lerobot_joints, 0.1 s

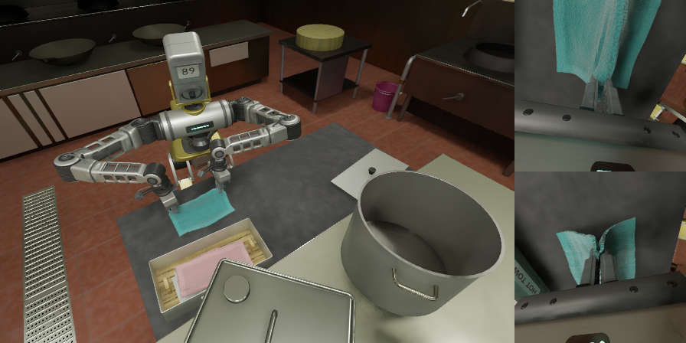R joints 101 59 -99 126 -82 83 -34, 345 -192 76, -2 9 -100, -98 -18 0, 4. L joints 100 21 -96 121 -85 78 19, 311 5 76, 2 -9 -100, -98 -18 0, 8. Torso joints 225. Base. Camera 1072 -129 892, -67 27 -69, 39 92 -1
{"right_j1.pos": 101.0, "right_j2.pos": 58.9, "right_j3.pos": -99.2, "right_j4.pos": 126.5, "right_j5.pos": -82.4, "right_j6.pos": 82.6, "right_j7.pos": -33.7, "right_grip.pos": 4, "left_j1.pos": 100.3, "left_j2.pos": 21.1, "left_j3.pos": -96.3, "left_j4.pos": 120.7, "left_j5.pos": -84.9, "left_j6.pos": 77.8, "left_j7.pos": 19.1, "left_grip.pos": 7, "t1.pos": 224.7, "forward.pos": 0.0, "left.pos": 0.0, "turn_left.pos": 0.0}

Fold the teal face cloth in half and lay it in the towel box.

{"right_j1.pos": 108.2, "right_j2.pos": 58.2, "right_j3.pos": -96.1, "right_j4.pos": 124.6, "right_j5.pos": -73.8, "right_j6.pos": 88.3, "right_j7.pos": -34.2, "right_grip.pos": 0, "left_j1.pos": 105.4, "left_j2.pos": 21.6, "left_j3.pos": -90.4, "left_j4.pos": 118.9, "left_j5.pos": -76.5, "left_j6.pos": 82.7, "left_j7.pos": 17.1, "left_grip.pos": 6, "t1.pos": 223.5, "forward.pos": 0.1, "left.pos": 0.0, "turn_left.pos": 0.0}
